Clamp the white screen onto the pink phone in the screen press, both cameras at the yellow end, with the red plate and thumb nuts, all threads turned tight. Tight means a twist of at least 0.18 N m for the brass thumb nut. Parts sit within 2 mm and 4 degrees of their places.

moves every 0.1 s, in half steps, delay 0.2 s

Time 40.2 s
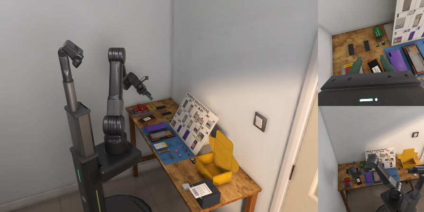C530 R491752728562578513521500402055e441641657

R573456426503514500500
R572456425504514499500
R570454423504514499500
R570452423504516499500
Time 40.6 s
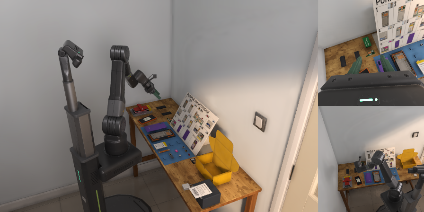C530 R506744715563577509512501401055e446636648

R569452422504516499500
R566452422504514496500
R563450421506514495500
R563450421507516496500
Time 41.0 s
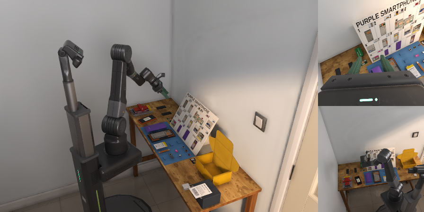C530 R521734699564577504501505400055e450631635

R563448421507516496500
R561446421506516495500
R556444420506516495500
R556442420507516493500
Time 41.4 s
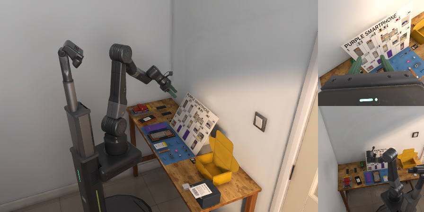C530 R535723682566575501490510401055e450627623

R554442420506516492500
R552442418506516492500
R549438418506516492500
R548438417506516492500
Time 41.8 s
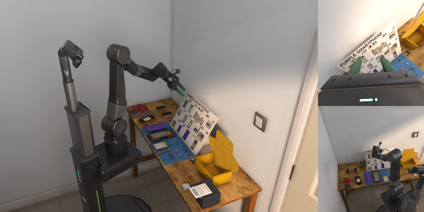C530 R548711665569572497480516403055e448625613

R545438417506516492500
R545438417507516490500
R542436416505518490500
R541436415505518490500
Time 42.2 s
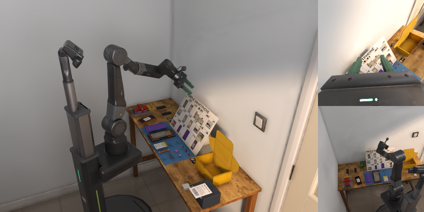C530 R560697645573568492469523408055e444624605

R540438414506518492500
R538438412504520493500
R538440412503520494500
R540444411503520494500
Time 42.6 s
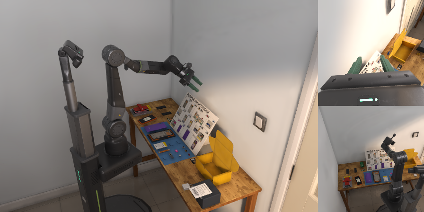C530 R568685629575564486460529413055e443624603

R540450408504522496500
R543456408506522497500
R547466407506524500500
R553482407507524504500
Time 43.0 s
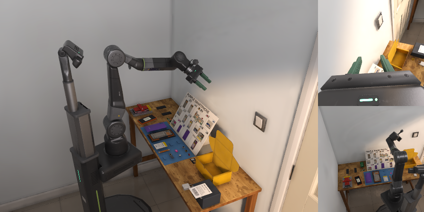C530 R577673610575563477448533421055e445624602

R561506413508524509500
R565528423509522513500
R564552437509520516500
R561568448509516519500
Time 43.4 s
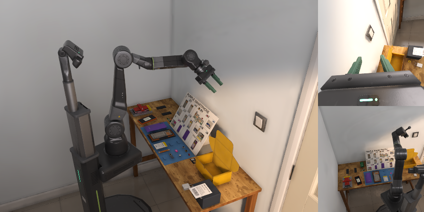C530 R589670590567567469434535433055e458626603

R555582462508514520500
R550590472508512520500
R542596480509510519500
R537598484508510517500
